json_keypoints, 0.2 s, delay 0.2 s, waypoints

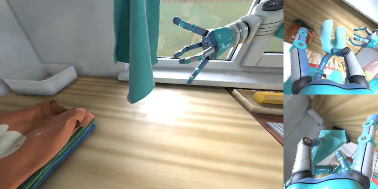R 481 -116 183, 0 91 -42, -100 1 1, 44, tips 0 -29 123, 95 0 110, 0 28 123, -95 0 110. L 446 16 374, -1 0 -100, 89 -46 -1, 1, tips 0 9 121, 75 0 122, 0 -6 119, -75 0 122. Base. Head 0 35. Camera 166 0 268, 82 0 -58, 0 -100 0
{"right": {"points": [480.5, -224.6, 232.8, 512.4, -115.8, 182.2, 448.8, -115.5, 182.9], "thumb": [0.0, -29.4, 122.7], "index": [95.1, 0.0, 109.6], "middle": [0.0, 27.6, 122.7], "ring": [-95.2, 0.0, 109.5]}, "left": {"points": [446.6, 15.2, 494.2, 455.2, 10.8, 374.1, 436.6, 20.4, 374.2], "thumb": [0.0, 8.6, 120.9], "index": [75.5, 0.0, 121.7], "middle": [0.0, -5.8, 119.4], "ring": [-75.3, 0.0, 122.0]}, "base": [0.0, 0.0, 0.000], "head": [0.002, 0.612]}

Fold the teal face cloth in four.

{"right": {"points": [496.2, -204.5, 242.8, 523.0, -94.1, 192.1, 458.2, -97.1, 192.9], "thumb": [0.0, -29.2, 123.6], "index": [96.0, 0.0, 108.6], "middle": [0.0, 29.4, 122.9], "ring": [-96.7, 0.0, 107.5]}, "left": {"points": [447.0, 15.3, 493.7, 455.2, 11.0, 373.6, 437.6, 20.4, 373.7], "thumb": [0.0, -2.6, 113.3], "index": [76.8, 0.0, 121.5], "middle": [0.0, 9.9, 109.3], "ring": [-76.7, 0.0, 121.5]}, "base": [0.3, 0.0, 0.000], "head": [0.002, 0.614]}
